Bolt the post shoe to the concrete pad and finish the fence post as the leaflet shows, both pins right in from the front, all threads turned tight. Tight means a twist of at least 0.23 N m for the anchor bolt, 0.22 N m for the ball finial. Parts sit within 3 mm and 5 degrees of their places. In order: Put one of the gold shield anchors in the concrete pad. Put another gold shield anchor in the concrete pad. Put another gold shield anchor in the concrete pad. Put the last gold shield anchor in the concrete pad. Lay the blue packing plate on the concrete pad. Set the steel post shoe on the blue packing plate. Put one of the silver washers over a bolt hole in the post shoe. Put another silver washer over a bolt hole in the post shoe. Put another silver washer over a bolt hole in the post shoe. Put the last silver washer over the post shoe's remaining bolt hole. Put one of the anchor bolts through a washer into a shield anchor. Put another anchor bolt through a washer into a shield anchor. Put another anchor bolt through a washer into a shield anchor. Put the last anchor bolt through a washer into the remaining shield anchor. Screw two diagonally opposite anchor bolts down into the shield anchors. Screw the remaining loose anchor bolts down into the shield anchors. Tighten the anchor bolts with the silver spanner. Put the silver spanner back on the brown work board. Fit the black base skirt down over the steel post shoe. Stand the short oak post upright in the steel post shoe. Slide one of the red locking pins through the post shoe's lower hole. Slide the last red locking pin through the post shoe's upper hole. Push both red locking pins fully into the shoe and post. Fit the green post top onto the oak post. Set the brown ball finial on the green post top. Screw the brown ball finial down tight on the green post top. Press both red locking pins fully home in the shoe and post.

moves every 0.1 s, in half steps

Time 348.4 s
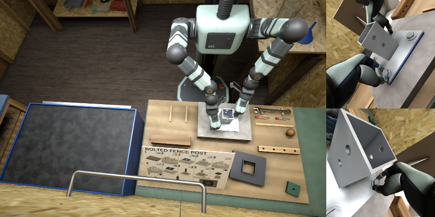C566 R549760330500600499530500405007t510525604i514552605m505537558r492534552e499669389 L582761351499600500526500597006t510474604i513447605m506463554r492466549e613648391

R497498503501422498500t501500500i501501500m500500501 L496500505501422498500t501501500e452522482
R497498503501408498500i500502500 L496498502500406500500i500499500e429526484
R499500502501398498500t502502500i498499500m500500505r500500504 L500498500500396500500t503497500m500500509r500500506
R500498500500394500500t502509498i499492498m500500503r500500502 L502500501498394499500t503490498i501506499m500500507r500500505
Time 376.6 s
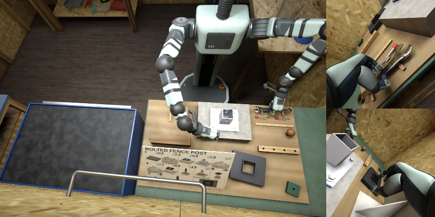C566 R541735309533594489590466474015t513520605i513559606m506537562r492534556e485685387 L638776357499600499512501599007t515476591i515450592m505463556r492466551e664664404

Lm500500498r500499498
hold
hold
L499478502t500492496m500499498r500499498
L493456499500498500500
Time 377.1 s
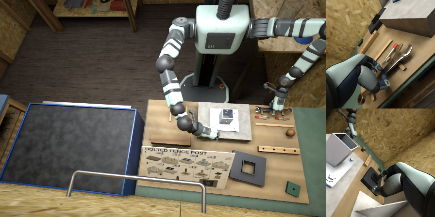C566 R541736309533594489590466474015t513520605i513559606m506537562r492534556e485685387 L638774357499600499512501599007t515476591i515450592m505463554r491465548e664663405

L475446492500490500500
L459442483500482497500
L440444475501474496500
L430448468501470496500
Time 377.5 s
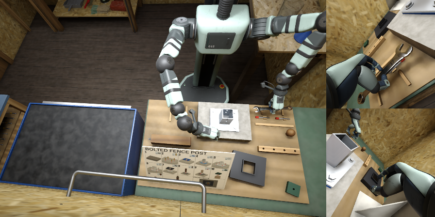C566 R541735309533594489590466474015t513520605i513559606m506537562r492534556e485685387 L630762353501600499500501600007t515476591i515450592m505462553r491464547e649650402

L424466466500466497500
L422484465500464497500
L421494463500464497500
L422498465500466497500
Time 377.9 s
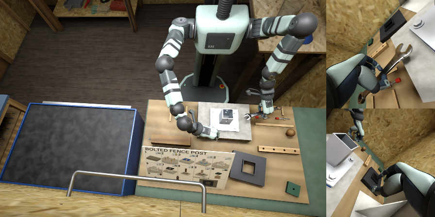C566 R541736309533594489590466474015t513520605i513559606m506537562r492534556e485685387 L613758345504600500474501597007t515476591i515450592m505462553r491464547e618646394

L434500472500472497500
L452502479498478499500
L472510489498486499500
L490520496
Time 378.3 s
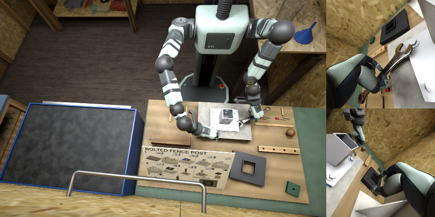C566 R541736309533594489590465474015t513520605i513559606m506537562r492534556e485685388 L602759340506600500459502591007t515476591i515450592m505462553r491464547e602650391

L500514500
L502504501499500502500
hold
hold
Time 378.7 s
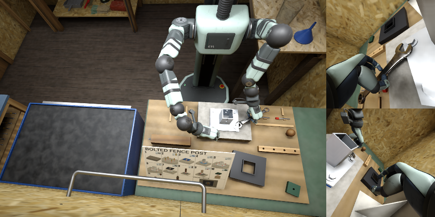C566 R541736309533594489590466474015t513520605i513559606m506537562r492534556e485685388 L601761339505600500458502591007t515476591i515450592m505462553r491464547e601652390

hold
hold
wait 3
L503498503
hold
